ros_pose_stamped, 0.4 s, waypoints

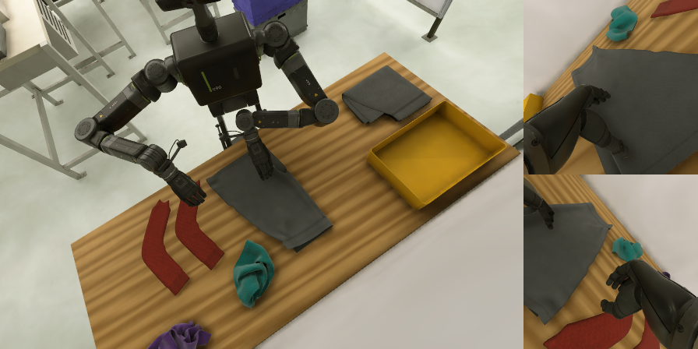R 433 -231 928, 0 0 -100, 84 54 0, 30, tips 15 24 124, 21 69 125, 4 70 125, -12 70 122, -27 72 109. L 357 22 842, 0 0 -100, -99 -12 0, 96, tips 15 12 123, 21 -106 124, 4 -107 126, -13 -107 121, -28 -102 103. Base. Camera 839 32 1786, -42 -1 -91, 27 95 -14
right_pose: {position: {x: 0.4326, y: -0.2310, z: 0.9277}, orientation: {x: -0.480, y: -0.877, z: -0.001, w: 0.001}}
right_gripper: {position: 0.0302}
right_thumb: {thumb_x: 0.0148, thumb_y: 0.0243, thumb_z: 0.1243}
right_index: {index_x: 0.0208, index_y: 0.0694, index_z: 0.1255}
right_middle: {middle_x: 0.0040, middle_y: 0.0696, middle_z: 0.1252}
right_ring: {ring_x: -0.0125, ring_y: 0.0703, ring_z: 0.1218}
right_little: {little_x: -0.0273, little_y: 0.0721, little_z: 0.1094}
left_pose: {position: {x: 0.3575, y: 0.0218, z: 0.8425}, orientation: {x: 0.747, y: -0.665, z: 0.000, w: 0.000}}
left_gripper: {position: 0.0960}
left_thumb: {thumb_x: 0.0151, thumb_y: 0.0123, thumb_z: 0.1229}
left_index: {index_x: 0.0212, index_y: -0.1056, index_z: 0.1242}
left_middle: {middle_x: 0.0042, middle_y: -0.1066, middle_z: 0.1258}
left_ring: {ring_x: -0.0127, ring_y: -0.1068, ring_z: 0.1213}
left_little: {little_x: -0.0276, little_y: -0.1022, little_z: 0.1034}
base: {forward: 0.0000, left: 0.0000, turn_left: 0.000}

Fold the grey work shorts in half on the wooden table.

right_pose: {position: {x: 0.4395, y: -0.2287, z: 0.9337}, orientation: {x: -0.462, y: -0.887, z: -0.001, w: 0.002}}
right_gripper: {position: 0.0301}
right_thumb: {thumb_x: 0.0148, thumb_y: 0.0246, thumb_z: 0.1244}
right_index: {index_x: 0.0208, index_y: 0.0687, index_z: 0.1256}
right_middle: {middle_x: 0.0042, middle_y: 0.0693, middle_z: 0.1252}
right_ring: {ring_x: -0.0125, ring_y: 0.0710, ring_z: 0.1218}
right_little: {little_x: -0.0272, little_y: 0.0719, little_z: 0.1094}
left_pose: {position: {x: 0.3531, y: 0.0209, z: 0.8205}, orientation: {x: 0.747, y: -0.665, z: 0.000, w: 0.001}}
left_thumb: {thumb_x: 0.0152, thumb_y: 0.0125, thumb_z: 0.1233}
left_index: {index_x: 0.0212, index_y: -0.1058, index_z: 0.1246}
left_middle: {middle_x: 0.0042, middle_y: -0.1068, middle_z: 0.1258}
left_ring: {ring_x: -0.0127, ring_y: -0.1070, ring_z: 0.1212}
left_little: {little_x: -0.0281, little_y: -0.1039, little_z: 0.1027}
base: {forward: 0.0000, left: 0.0004, turn_left: 0.000}
